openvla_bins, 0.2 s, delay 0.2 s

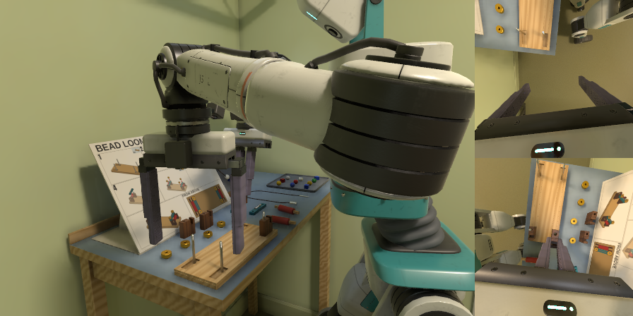R 15 88 832, -8 100 1, -85 -7 53, 15. L -65 126 479, 3 98 18, 96 2 -29, 128. Base. Camera 358, -4 -98 -18

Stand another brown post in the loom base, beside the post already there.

128 131 129 128 128 128 2 128 128 128 128 128 128 255 128 128 128
